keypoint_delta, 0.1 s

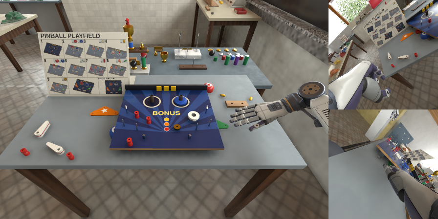R 373 525 435, -18 98 10, -98 -17 -5, 29, tips 55 104 74, 27 144 97, 5 152 103, -17 145 98, -40 123 85. L -499 323 142, 0 100 0, 11 0 -99, 15, tips 16 -26 124, 15 -68 126, 6 -44 74, -10 -40 66, -21 -39 60. Base. Head -13 44. Camera 1330, 0 70 72, 100 0 0

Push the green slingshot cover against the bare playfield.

R516500500509500500500500499t500500500i500499500m500501499r500500500l500500500 L500500500t500500500i500500500m500500500r500500499l500500500 B500500500
